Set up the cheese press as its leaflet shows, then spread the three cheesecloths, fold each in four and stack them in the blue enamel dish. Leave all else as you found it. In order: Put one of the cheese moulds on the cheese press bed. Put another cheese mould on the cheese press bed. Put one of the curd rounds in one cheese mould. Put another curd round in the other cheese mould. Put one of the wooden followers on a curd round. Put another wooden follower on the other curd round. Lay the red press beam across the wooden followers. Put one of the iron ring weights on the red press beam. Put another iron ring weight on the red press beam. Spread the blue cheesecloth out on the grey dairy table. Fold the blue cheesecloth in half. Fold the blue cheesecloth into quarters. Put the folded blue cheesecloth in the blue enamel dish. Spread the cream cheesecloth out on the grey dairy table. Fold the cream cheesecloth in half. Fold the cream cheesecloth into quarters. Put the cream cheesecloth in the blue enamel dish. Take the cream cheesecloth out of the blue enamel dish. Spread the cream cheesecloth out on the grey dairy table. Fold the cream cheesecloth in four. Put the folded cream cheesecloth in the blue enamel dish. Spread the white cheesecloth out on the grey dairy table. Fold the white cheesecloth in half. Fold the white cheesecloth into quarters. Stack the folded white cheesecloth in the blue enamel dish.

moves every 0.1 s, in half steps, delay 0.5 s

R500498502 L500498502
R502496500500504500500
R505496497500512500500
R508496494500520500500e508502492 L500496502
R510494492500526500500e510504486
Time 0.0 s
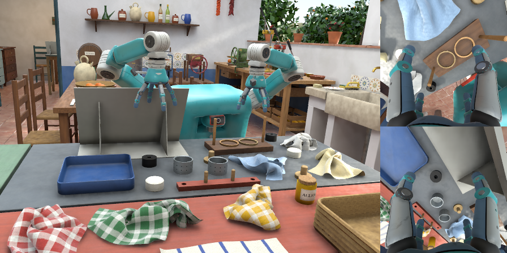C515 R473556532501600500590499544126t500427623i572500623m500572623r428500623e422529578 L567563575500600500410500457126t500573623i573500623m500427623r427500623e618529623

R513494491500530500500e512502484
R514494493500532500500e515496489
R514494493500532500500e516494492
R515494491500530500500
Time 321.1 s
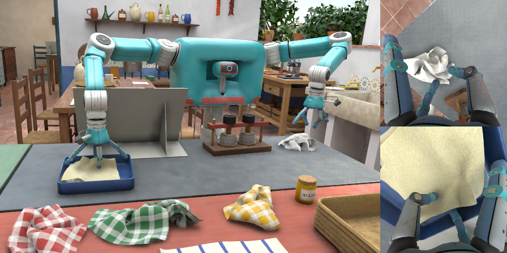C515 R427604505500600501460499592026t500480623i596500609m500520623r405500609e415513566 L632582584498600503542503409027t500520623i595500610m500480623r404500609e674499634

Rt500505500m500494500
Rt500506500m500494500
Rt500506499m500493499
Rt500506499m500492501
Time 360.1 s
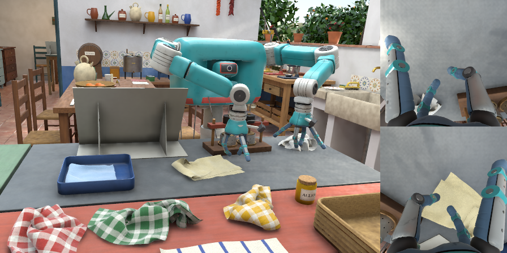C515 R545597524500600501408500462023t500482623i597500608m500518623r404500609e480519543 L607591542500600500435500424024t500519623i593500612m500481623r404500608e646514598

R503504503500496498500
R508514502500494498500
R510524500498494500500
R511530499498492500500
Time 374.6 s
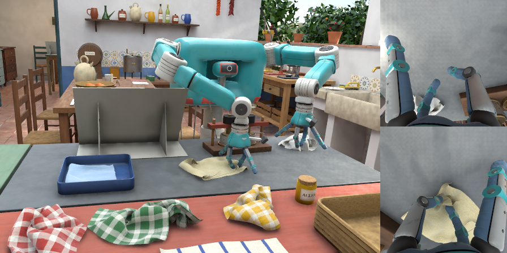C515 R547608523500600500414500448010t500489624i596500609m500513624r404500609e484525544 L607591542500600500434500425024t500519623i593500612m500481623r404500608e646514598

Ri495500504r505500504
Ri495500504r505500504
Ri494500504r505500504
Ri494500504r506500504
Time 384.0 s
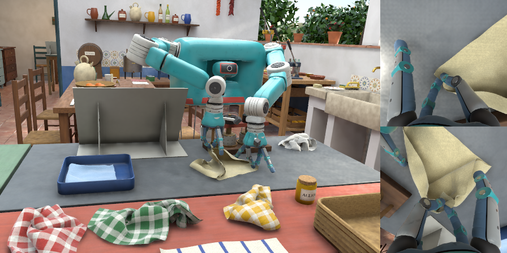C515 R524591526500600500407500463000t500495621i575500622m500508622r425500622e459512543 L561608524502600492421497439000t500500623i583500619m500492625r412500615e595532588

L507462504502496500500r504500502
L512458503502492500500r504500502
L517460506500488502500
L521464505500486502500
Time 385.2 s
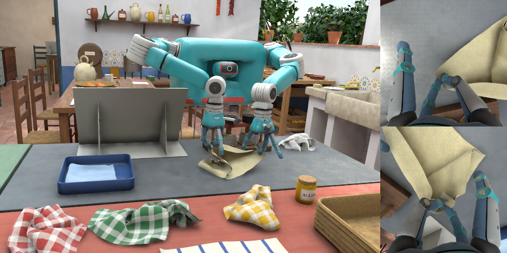C515 R524591526500600500407500463000t500495621i575500622m500508622r425500622e459511543 L568594526502600493429496430000t500500623i582500619m500492625r424500622e608522586

R500490498498508500500 L504488501500496502500
R503482497498516500500 L508478502498490501500
R503474495499524498500 L514468503498486501500
R504468493499528498500e504478501 L517462504498484501500
R504466491498530500500e504478501 L518460502496482501500
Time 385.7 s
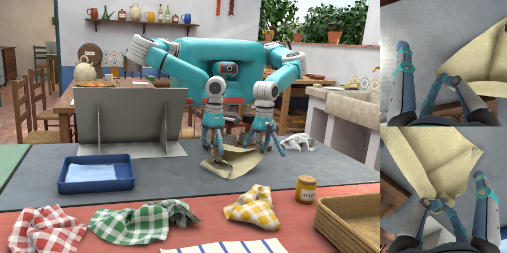C515 R524591526500600500407500463000t500495621i575500622m500508622r425500622e459511543 L568594526502600493430496429000t500500623i582500619m500492625r424500622e608521586

R506466491498532500500e500482502 L520460503496482501500
R506466491497532497500 L520458503496482501500
R504466491497532497500 L517460504497480503500
R504464491498530500500 L518460502497480503500
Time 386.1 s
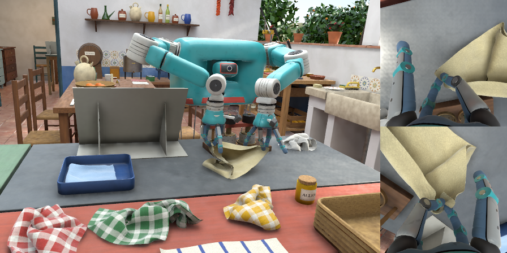C515 R525588525501600500403501476000t500495621i575500622m500508622r425500622e458509544 L570589526501600492436495424000t500500623i582500619m500492625r424500622e613517586

R506466491498530500500 L518460502496482501500
R506466491498532500500 L518458502496482501500
R504466491498532500500 L516458500498482501500
R504466491499530498500 L515458499498482501500
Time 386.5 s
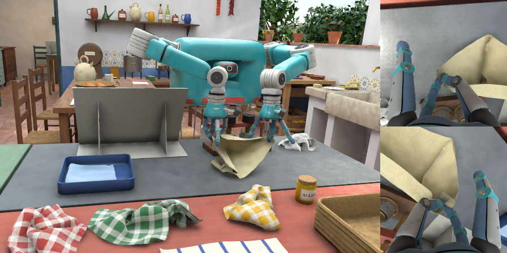C515 R526581523502600497400502499000t500495621i575500622m500508622r425500622e459505544 L575581526502599489446492416000t500500623i583500619m500492625r424500622e619511587

R505466489497530497500 L515458498495480503500
R505464487496532499500 L515460498493480502500
R507464487497532497500 L516460496493482502500
R507464487497530495500 L514460495493482502500e512470511
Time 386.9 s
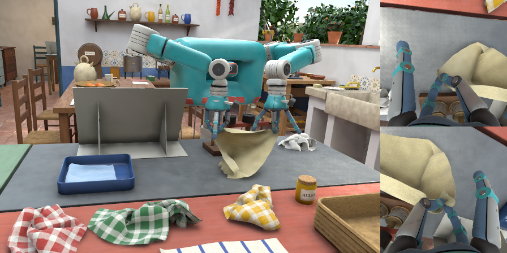C515 R527574520502600496403502523000t500495621i575500622m500508622r425500622e460501544 L579573526502599487459489410000t500500623i583500619m500492625r424500622e623506589

R505464487495530495500 L514462495491482504500
R505464487493530494500 L512460493489482503500t500471474
R506464485494530492500 L512462495489484503500
R506462485496530493500 L510462492489484503500
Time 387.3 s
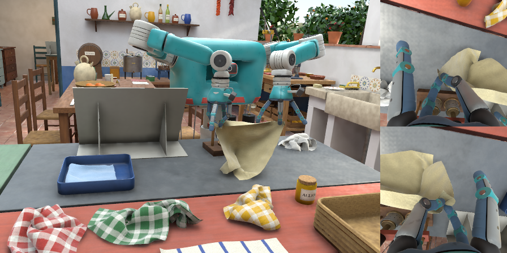C515 R528567517502600494411505545000t500495621i575500622m500508622r425500622e460498545 L582564525502599483472485405000t500500623i583500619m500492625r424500622e626501590

R506464485496530493500 L510462492491482504500
R506462483494530492500 L511462490491482504500
R506462483493530494500 L511460490489482503500
R506462483493530494500e507478506 L509460490489484503500
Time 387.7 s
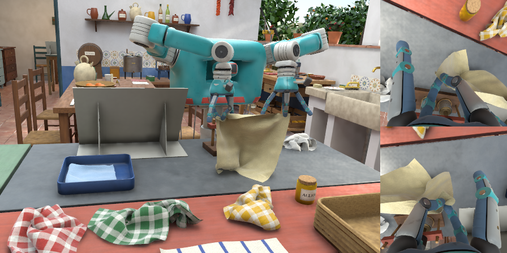C515 R530560514505599489423510563000t500495621i575500622m500508622r425500622e460495546 L585557524502597477485478404000t500499623i583500619m500491625r424500622e629495592

R506462483494530492500e507478506 L509462490489484503500
R506462483494530492500 L509462490489482503500
R506464483496528493500 L511462490491482504500
R506466485495526495500 L511464490491484504500
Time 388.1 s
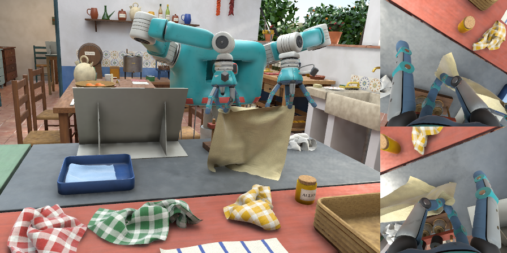C515 R531552510507598484440517578000t500495621i575500622m500508622r425500622e461491546 L587549521503595470499470405000t500499623i583500619m500491625r424500622e631491594

R505470487495524495500 L508468492491486504500
R504474491495520495500 L505474495493490502500
R501482494497514497500 L503482497496492501500
R501488496 L502490499
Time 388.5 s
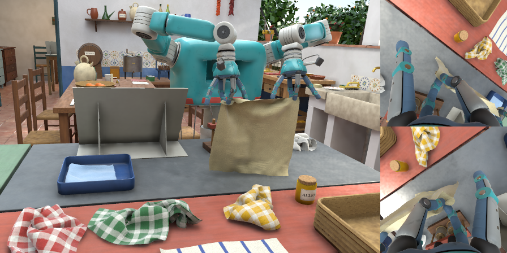C515 R533545506508597478460523589000t500495621i575500622m500508622r425500622e463487547 L589541518504593463511463408000t500499623i583500619m500491626r424500622e631488595

R500494500500502500500
L500496502
hold
hold
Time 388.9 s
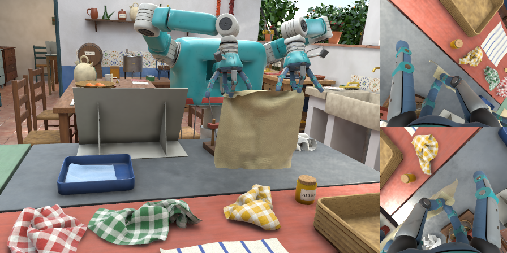C515 R534539503508596474476527593000t500495621i575500622m500508622r425500622e464485548 L591535516506591459521458411000t500499623i583500619m500491626r424500622e631485596

hold
hold
hold
hold
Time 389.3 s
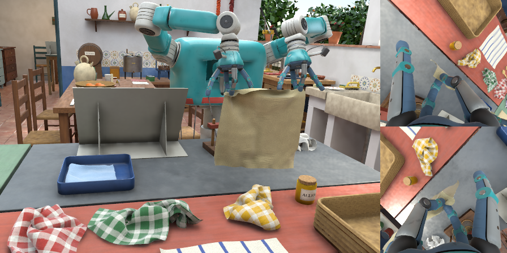C515 R534538503508596474478527594000t500495621i575500622m500508622r425500622e464485548 L591535516506591458522458412000t500499623i583500619m500491626r424500622e631485596

hold
hold
hold
hold
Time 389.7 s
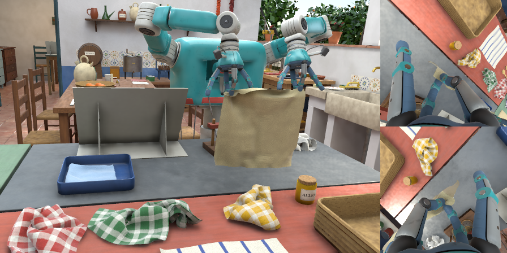C515 R534538503508596474478527594000t500495621i575500622m500508622r425500622e464485548 L591535516506591458522458412000t500499623i583500619m500491626r424500622e631485596

R499506496 L503506497
R498516491 L504516493
R498530493 L503528495502500500500
R495536503502500500500 L501534504504500501500
R492536517506500501500 L498532518508500502500
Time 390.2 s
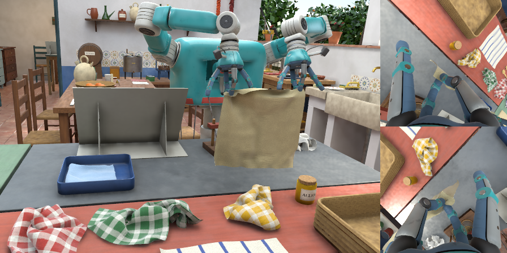C515 R534538503508596474478527594000t500495621i575500622m500508622r425500622e464485548 L591535516506591458522458412000t500499623i583500619m500491626r424500622e631485596

R491530529508500502500 L495528528512498503500
R492530533508500502500 L492528533512498501500
R492530533508500502500 L492530533512500501500
R491528535508500502500 L492530533512500503500
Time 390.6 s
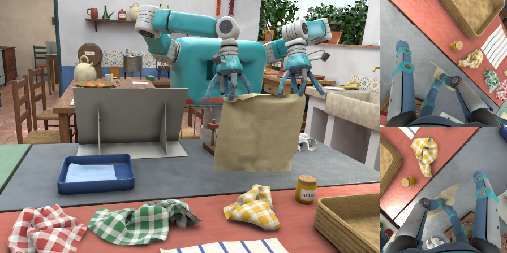C515 R533545501507596475478526594000t500495621i575500622m500508622r425500622e464488547 L592541515506591460522460411000t500499623i583500619m500491626r424500622e631488595

R491528535510500502500 L492530533512500503500
R491530535510500502500 L491530535512500501500
R491530535508500502500 L489530534514500501500
R491530535508500502500 L490528533514500503500
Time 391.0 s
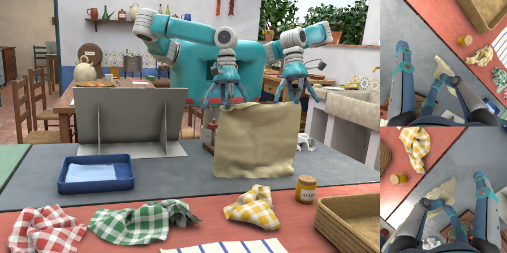C515 R532552507506598480477521595000t500495621i575500622m500508622r425500622e462490546 L590548521505595468523468408000t500499623i583500619m500491625r424500622e632491595

R491530535508500502500 L490528533512500503500
R491528535506500501500e496506499 L491530535510500502500
R491528535506500501500e496506499 L491530535510500500500
R491528535506500501500e496506499 L491528535508500500500
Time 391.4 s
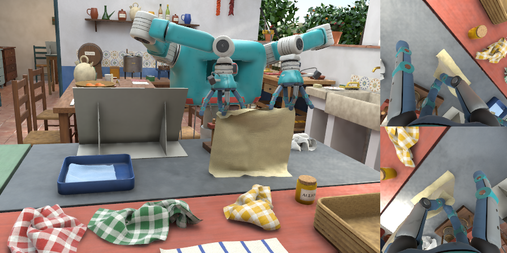C515 R530559515505599486477514596000t500495621i575500622m500508622r425500622e461493546 L589555528504597477523477406000t500499623i583500619m500491625r424500622e634493595

R489528534e494510499 L491528535508500502500
R491528535504500501500 L491528535508500502500
R491528535505500503500 L491528535508500502500
R491528537506500501500 L491530535508500502500
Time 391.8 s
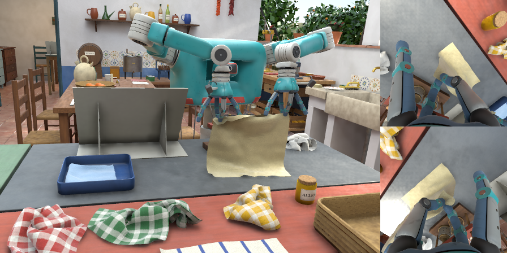C515 R528566522503600491477509597000t500495621i575500622m500508622r425500622e459495546 L587562535502599485524484404000t500499623i583500619m500491625r424500622e635496595

R491528537504500501500 L491530535508500502500
R491528535504500501500 L491528535508500502500
R491528535504500501500 L491526535508500500500
R492526533504500501500 L492526533508500500500
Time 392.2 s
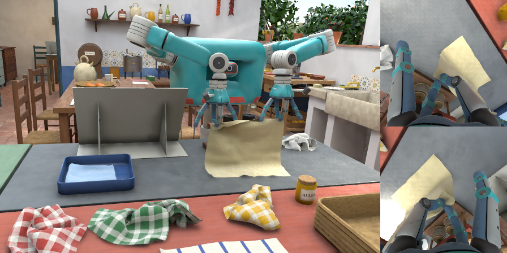C515 R527573529502600495477506597000t500495621i575500622m500508622r425500622e458497545 L585569543501600490523490403000t500499623i583500619m500491625r424500622e637499595

R493522529504500501500 L491524529506500501500
R494516523504500501500 L493516521504500501500
R496510517 L496510517504500501500
R498504510 L498504510
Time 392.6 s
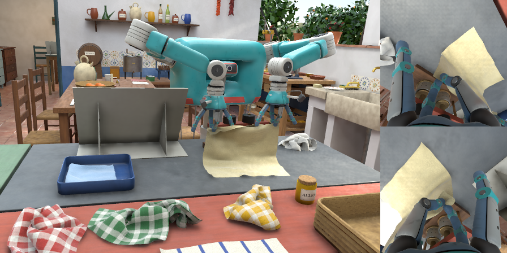C515 R525580536501600498476502597000t500495621i575500622m500508622r425500622e457500545 L584576550501600496524496403000t500499623i583500619m500491625r424500622e638502595

R499500504 L499500504
hold
hold
hold
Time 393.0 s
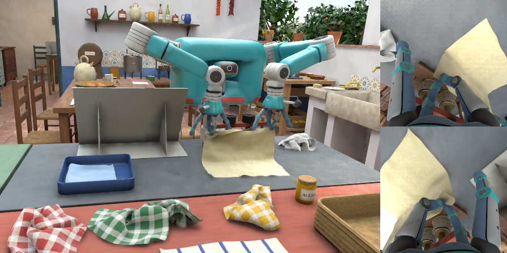C515 R524584541500600500476500597000t500495621i575500622m500508622r425500622e457502545 L582580555500600500524500403000t500499623i583500619m500491625r424500622e638504595

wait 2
R499500494 L499500494
R501504486500502500500 L502504484498502500500
R501506478 L503508472
R503508472500502500500 L502510466498502500500
R501510469 L503510464498502500500
R501510471500502500500 L503512464496502499500
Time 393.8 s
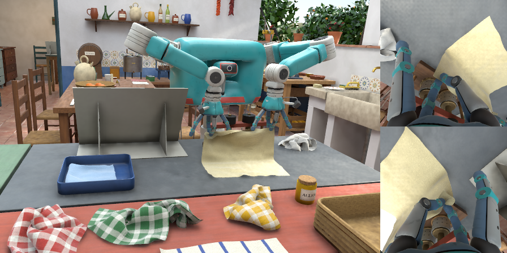C515 R524584541500600500476500597000t500495621i575500622m500508622r425500622e457502545 L582580555500600500524500403000t500499623i583500619m500491625r424500622e638504595

R503510472500504500500 L505512464496502499500
R503512472 L504512466
R503512472498502500500 L504514466498502501500
R503514472496502499500 L502516466496504501500
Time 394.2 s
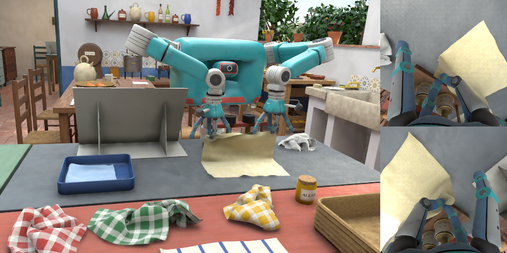C515 R524586536500600500478500598000t500495621i575500622m500508622r425500622e458505544 L583583548500600499522499402000t500499623i583500619m500491625r424500622e635507593

R503514472496502499500 L502516466494504499500
R502514474496502499500 L502516467494502499500
R502514474496502499500 L504518468494502499500
R502516474496502499500 L504520468494502499500
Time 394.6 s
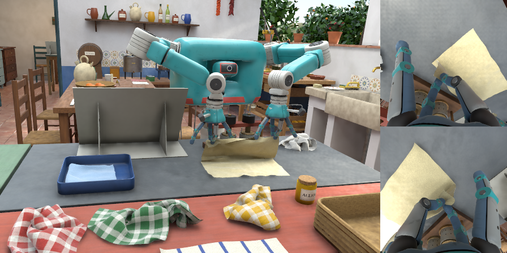C515 R525589529500600501480499598000t500495621i575500622m500508622r425500622e460507543 L584586540500600497521497402000t500499623i583500619m500491625r424500622e631511591

R502516474496504499500e515508498 L503520470494502499500
R502516474 L501520469494502501500
R502516476496502499500 L501520469492502500500
R501520478496502499500 L503522470492502498500
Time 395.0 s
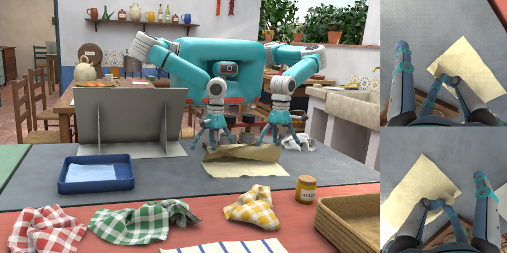C515 R525593523501600498481502598000t500495621i575500622m500508622r425500622e462510543 L584590532500600493519493402000t500499623i583500619m500491625r424500622e627515589

R501520478494500499500 L503524472494502499500
R501520478494500499500 L500524473
R500520482494500499500 L502524476496500501500
R500518484 L501522480494500499500
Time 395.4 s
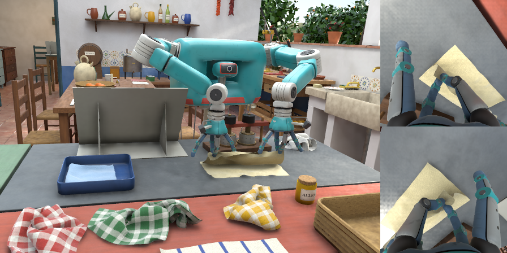C515 R526597517501600496483504599000t500495621i575500622m500508622r425500622e464513543 L585595525500599489517489402000t500499623i583500619m500491625r424500622e622520588

R501512488496500499500 L502514484
R502508492 L500510490496500499500
hold
R500500500
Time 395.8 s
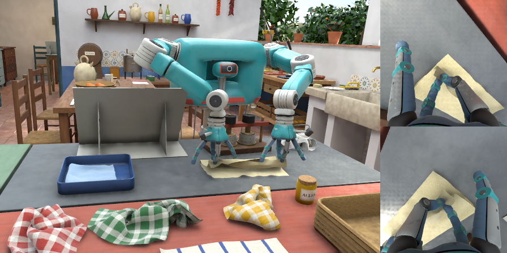C515 R526602512502600492484508598000t500495621i575500622m500508622r425500622e466517542 L585601519501599486516486402000t500499623i583500619m500491625r424500622e616526588

hold
hold
R500496502 L500498502
L500498500
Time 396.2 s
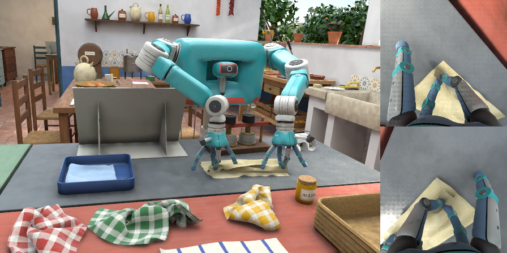C515 R527605509503600490484510598000t500495621i575500622m500508622r425500622e467519542 L585605515501598483516483403000t500499623i583500619m500491625r424500622e612529588

R499496498 L501496496
R498496493 L502494490498500501500
R498498493 L505494487496500501500
R499498494 L507496487494500499500
L504496493
R498496500
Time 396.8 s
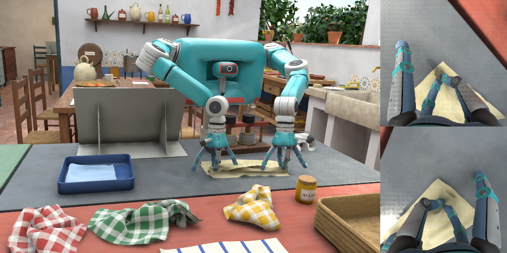C515 R527605509503600490484510598000t500495621i575500622m500508622r425500622e467519542 L586605515501598482516482403000t500499623i583500619m500491625r424500622e612530588

hold
hold
Rm500465467 Lt500472475m500543457
Rt500517487i506500497m500473478r495500498 Lt500482484i504500497m500534470r495500497
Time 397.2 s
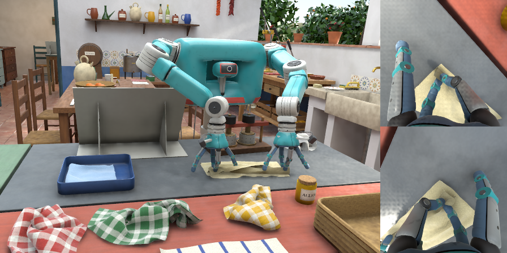C515 R526606507503600490484510598000t500495621i575500622m500508622r425500622e468519542 L587604512501598479516479403000t500499623i583500619m500491625r424500622e610530588

Rt500500497i512500494m500493494r488500494 Lt500502496i507500495m500512489r487500493
Rt500488501i520500487m500509501r484500491 Lt500516500i512500491m500493497r484500491
Rt500486502i515500489m500513502 Lt500519501m500490498r486500491
Rt500487503i509500492m500515504r491500493 Lt500518502m500489500r492500494
Rt500495501i506500495m500508502 Lt500508501m500493501
Ri506500495m500504501r497500497 Lt500501501i503500497r496500497
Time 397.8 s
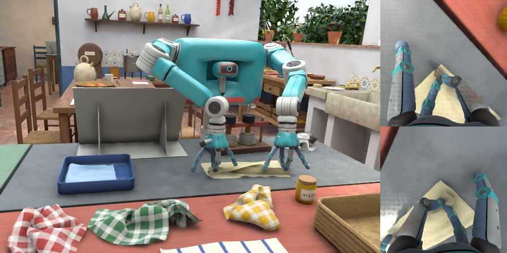C515 R526605507503600490484510598000t500494621i578500621m500507622r422500621e468519542 L587604512501598479516479404000t500500622i584500618m500491625r422500621e610530588

Rt500501500i503500497m500501500r497500497 Lt500498500i502500498
Ri502500498m500499500r498500498
Rm500499500r498500498 Li502500498r498500498
hold
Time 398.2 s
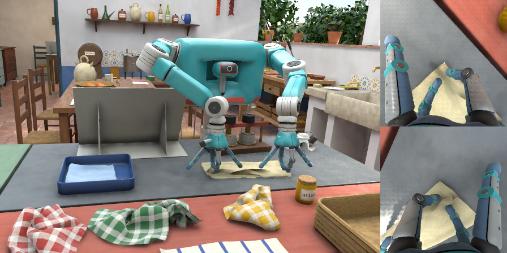C515 R526605507503600490484510598024t500481623i592500612m500518623r408500612e468519542 L587604512501598479516479404022t500519623i594500610m500483623r407500611e610530588

hold
Rr496500497
R500496498 L499496498496500501500i503500497r497500497
R502492490498500500500 L501494488490500500500
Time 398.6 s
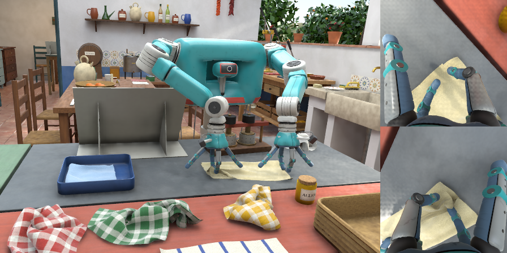C515 R526605507503600490484510598025t500481623i596500609m500519623r409500613e468519542 L587604512501598479516479404023t500518623i594500610m500482623r406500610e610530588

R504486483496500499500r497500497 L507490479486500499500
R506480477494498499500r497500497 L511484474482500500500i502500498
R507472481496496499500r497500497 L513474481484498500500
R508464492500490502500r498500498 L514464495492496500500
R508462500501488502500 L514460503
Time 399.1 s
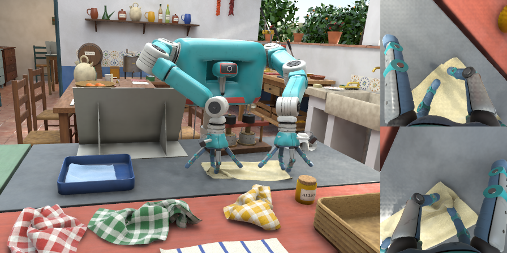C515 R526605506503599490484510598024t500481623i596500608m500519623r408500612e468519542 L587604511501597477516477404023t500518623i594500610m500482623r406500610e611530588

R508464502503490503500 L515462508502498500500
R505470503503492503500r498500498 L513468507501496502500
R505476503502494500500r498500498 L509476506
R503484503r498500498 L503482505
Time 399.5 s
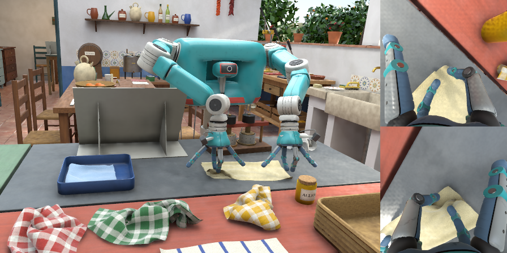C515 R528601502504599488482513597024t500481623i596500608m500519623r407500612e469517542 L589600506502594467517467407023t500518623i594500610m500482623r406500610e615526588

hold
L500496502
Rr496500497
hold
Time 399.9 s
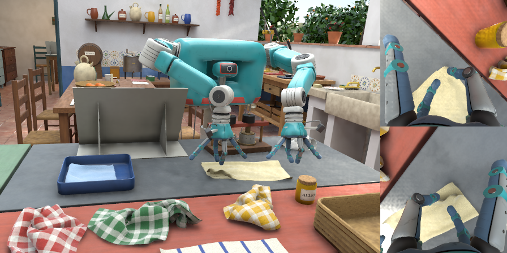C515 R529594502502599490474510596024t500481623i596500608m500519623r409500613e470514542 L592594507502594467520467408023t500518623i594500611m500482623r406500610e620522588

R496498509t500498500m500502500 L498498510504500501500t500503500m500497500
R491498520502502500500r497500497 L493498521508500500500
R486498532504506501500r497500497 L489498536513502499500
R481498543506508501500r497500497 L484500550516504500500
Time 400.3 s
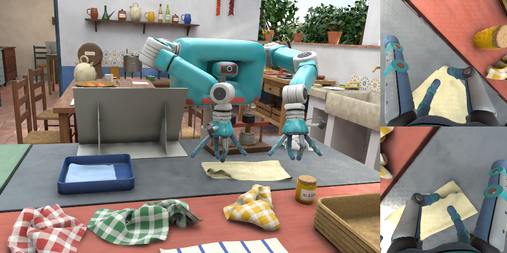C515 R530593502503599490474510596024t500481623i596500608m500519623r410500614e470514542 L592592507502594467520467408023t500518623i594500611m500482623r406500610e621521588

R479500551506508501500r498500498 L484502558520502501500
R479502552508508502500 L481502559522502501500
R481506553508508500500 L482504557520504501500e508492502
R481510551506506499500r498500498 L482510557518504500500e506492501
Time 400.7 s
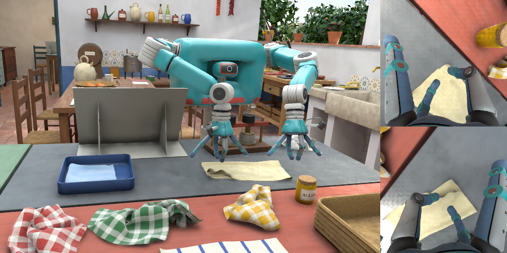C515 R529593505502600491475509596027t500479623i596500608m500520623r407500611e468513542 L592593510502596471519471406027t500520623i594500611m500480623r406500610e622520588

R482512547504506501500r496500496 L483514553516502502500
R485516544504504501500 L486518548514502501500
R489514536504504501500 L490518539510502500500
R491510527 L490514531508502500500
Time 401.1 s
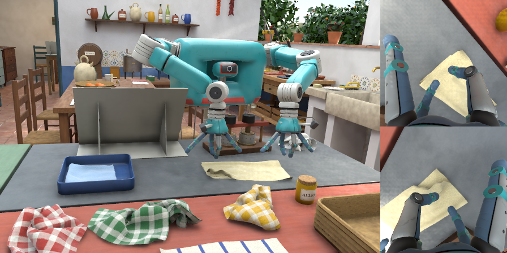C515 R524594515501600496481504598028t500479623i596500608m500521623r408500612e462511543 L588594523501599486517486403028t500521623i594500611m500479623r406500610e625518589

R494506517502500500500 L493506519
L496502509502500500500
R499498504 L500498502
hold
